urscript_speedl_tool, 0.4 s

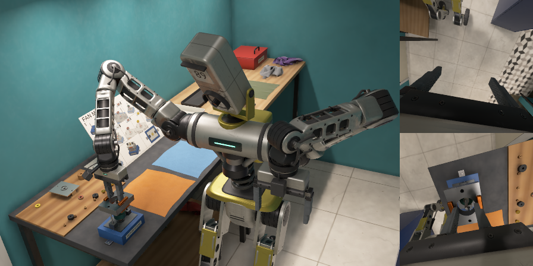R -349 816 1092, 0 100 0, -88 0 48, 35. L 159 635 750, 0 100 0, 88 0 -47, 110. Base. Camera 970, -3 47 88, 100 7 0

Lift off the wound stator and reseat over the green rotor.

speedl(in_tool([0.000, 0.000, -0.009, 0.00, 0.00, 0.00]), a=5) # right
rq_move(115) # right
speedl(in_tool([0.000, 0.000, 0.000, 0.00, 0.00, 0.00]), a=5) # left
rq_move(0) # left
set_base([0.000, 0.000, 0.000])
